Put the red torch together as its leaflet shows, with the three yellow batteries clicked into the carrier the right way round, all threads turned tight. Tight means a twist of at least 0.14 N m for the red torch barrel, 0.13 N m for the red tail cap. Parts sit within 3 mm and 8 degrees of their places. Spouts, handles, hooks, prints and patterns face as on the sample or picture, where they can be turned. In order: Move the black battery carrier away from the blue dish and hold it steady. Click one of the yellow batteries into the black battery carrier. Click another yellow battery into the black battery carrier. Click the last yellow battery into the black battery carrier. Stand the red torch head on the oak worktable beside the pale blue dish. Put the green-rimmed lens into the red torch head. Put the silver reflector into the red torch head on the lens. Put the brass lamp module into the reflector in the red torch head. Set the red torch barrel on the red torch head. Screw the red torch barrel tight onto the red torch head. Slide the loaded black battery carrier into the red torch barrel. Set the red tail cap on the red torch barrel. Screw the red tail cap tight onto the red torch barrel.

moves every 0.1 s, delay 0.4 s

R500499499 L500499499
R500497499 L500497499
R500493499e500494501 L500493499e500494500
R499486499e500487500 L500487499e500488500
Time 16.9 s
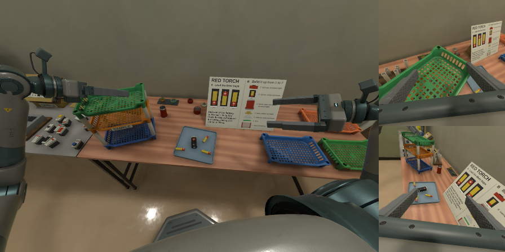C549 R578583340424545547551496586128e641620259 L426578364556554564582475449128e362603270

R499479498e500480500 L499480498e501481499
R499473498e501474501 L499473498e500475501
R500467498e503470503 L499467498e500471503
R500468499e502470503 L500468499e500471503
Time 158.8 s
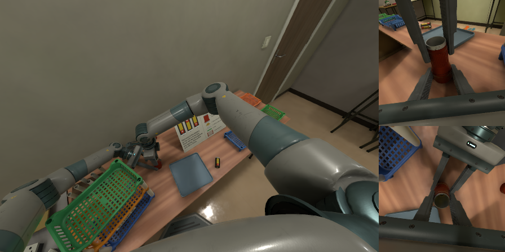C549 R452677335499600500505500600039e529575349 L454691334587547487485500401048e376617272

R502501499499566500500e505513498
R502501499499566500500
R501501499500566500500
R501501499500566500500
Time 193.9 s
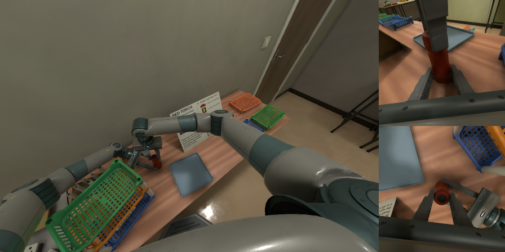C549 R451669335500600500400500507041e536603341 L454691334587547487485500401048e376617272

R502501499500567501500
R501501499500567501500e496526480
R501501499499567500500
R501501499499567500500
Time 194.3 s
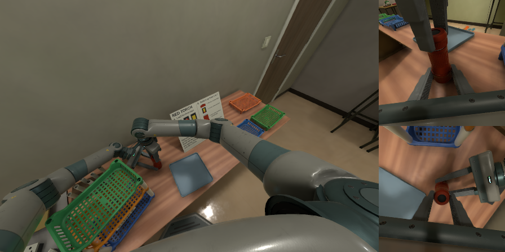C549 R451668335500600500435500576041e536611336 L454691334587547487485500401048e376617272

R501501499500567500500e492526475
R501501499500567500500
R501501498500566500500
R501501499500564501500e493517480
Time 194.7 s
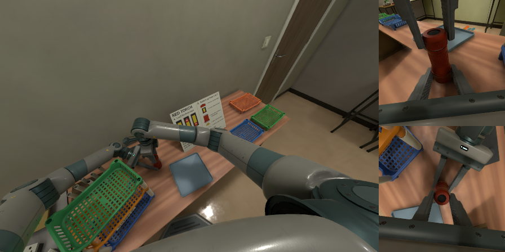C549 R451668335500600500509500600041e534619330 L454691334587547487485500401048e375616272

R501501499500562501500e497508490
R501501499500561501500e498504495
R501501499500561500500e500501499
R501501499500561500500e500500501
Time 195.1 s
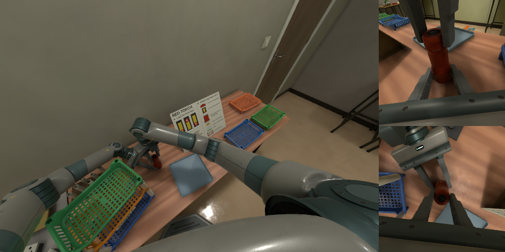C549 R451669335500600500577500564041e531627321 L454691335587547487485500401048e376617272

R501501499500561500500e501499501
R501501499500561500500e500501498
R501501499500561500500e500501499
R501501499500561500500e500500501
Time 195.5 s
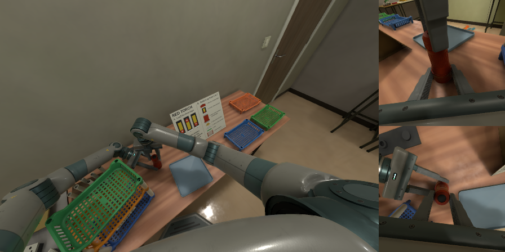C549 R451669335500600500600500497041e531628320 L454691335587547487485500401048e375617272

R501501499500557500500
R501501499500540500500
R501501499500521500500
hold
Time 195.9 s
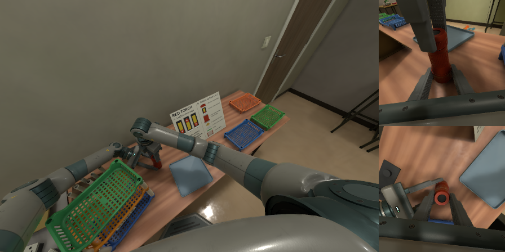C549 R451669335500600500573500431041e531628320 L454691335587547487485500401048e375617272

hold
hold
R501501499500500500510
R501501499500500500509
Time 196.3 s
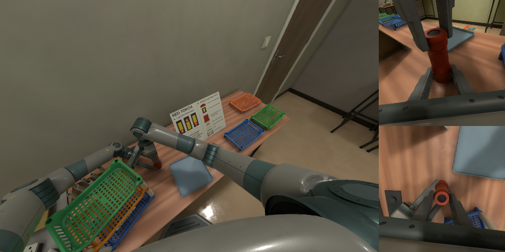C549 R451669335500600500544500410041e530630318 L454691335587547487485500401048e375616272

R501500499500496500500e503494506
R500499499500478501500e512476528
R500498499500457501500e519452551
R502499500500442500500e519440557
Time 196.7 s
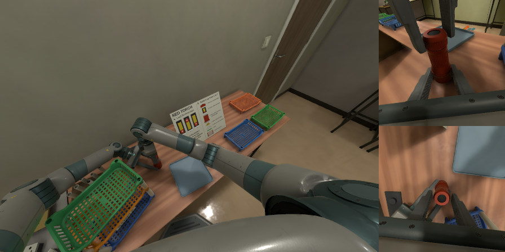C549 R452669335500600500543499410051e530630318 L454691335587547487485500401048e375616272

R504499500500436500500
R504499499499435500500
R502499499499434500500
R501498499499434500500
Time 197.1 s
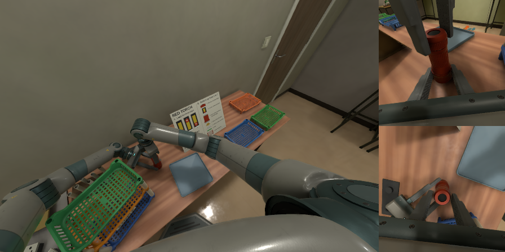C549 R451669335500600501575500434050e534618331 L454691335587547487485500401048e376617272

R501499500499434500500
R502499500499434501500
R502499500499434501500
R501498499499434501500
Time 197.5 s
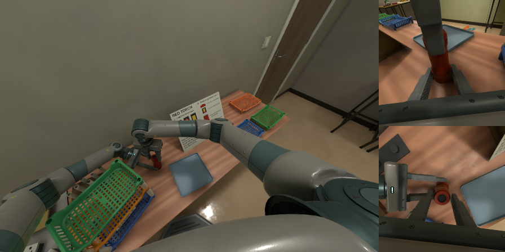C549 R451669335500600500600500506050e536606339 L454691334587547487485500401048e376617272

R501498499500435501500
R501498499500435500500
R501499499500434500500
R501499499500434500500
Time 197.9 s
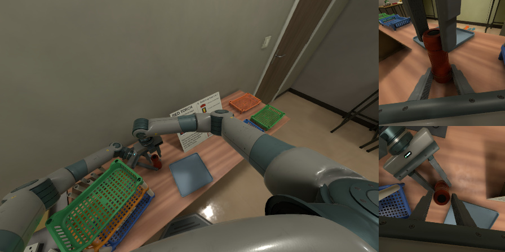C549 R452669335500600500567500575050e536599343 L454691334587547487485500401048e376617272

R501499499500434501500
R501499499499434500500
R501498500500434500500
R501499499500434500500
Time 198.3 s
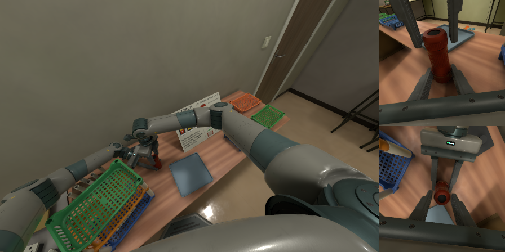C549 R451669335500600500495500600050e535592346 L454691334587547487485500401048e376617272

R502499500500435500500
R502499499499435500500
R501499500499434500500
R501499499500434500500
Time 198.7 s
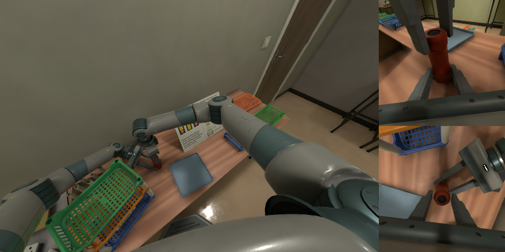C549 R451669335500600500426500567050e534586348 L454691334587547487485500401048e376617272

R501498499500434501500
R501498499500434500500
R501498500500434500500
R501499500500434500500
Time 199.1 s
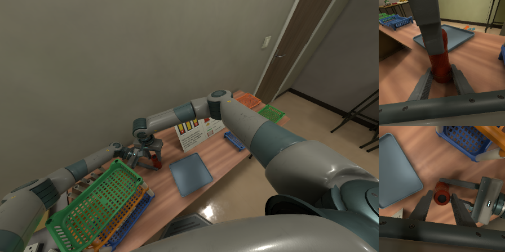C549 R451669335500600500400500496050e532581349 L454691334587547487485500401048e376617272

R501499499500438500500
R501499499500456500500
hold
hold
